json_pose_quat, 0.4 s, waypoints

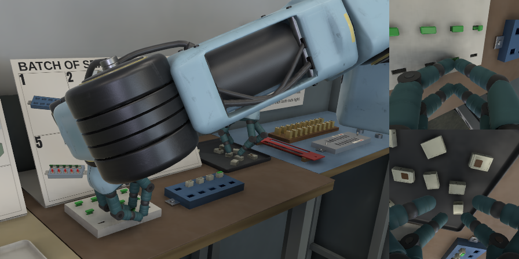R 425 -285 38, -2 21 -98, -100 -8 0, 37, tips 19 -26 111, 19 27 111, -19 17 131, -19 -17 131. L 426 159 35, -14 -48 -87, -25 -83 50, 0, tips 19 7 131, 19 -7 131, -19 -6 130, -19 6 130. Base. Camera 2 727 394, 46 -84 -27, -86 -50 8
{"right": {"position": [0.425, -0.285, 0.038], "rotation": [0.072, -0.731, 0.674, 0.077], "gripper": 0.037, "thumb": [0.019, -0.026, 0.111], "index": [0.019, 0.027, 0.111], "middle": [-0.019, 0.017, 0.131], "ring": [-0.019, -0.017, 0.131]}, "left": {"position": [0.426, 0.159, 0.035], "rotation": [0.257, 0.955, -0.141, -0.037], "gripper": 0.000, "thumb": [0.019, 0.007, 0.131], "index": [0.019, -0.007, 0.131], "middle": [-0.019, -0.006, 0.130], "ring": [-0.019, 0.006, 0.130]}, "base": [0.000, 0.000, 0.000]}

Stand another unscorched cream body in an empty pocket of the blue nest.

{"right": {"gripper": 0.036, "index": [0.019, 0.026, 0.110]}, "left": {"position": [0.427, 0.162, 0.047], "rotation": [0.256, 0.956, -0.140, -0.038], "thumb": [0.019, -0.002, 0.127], "index": [0.019, 0.006, 0.124], "middle": [-0.019, 0.005, 0.125], "ring": [-0.019, -0.006, 0.125]}}
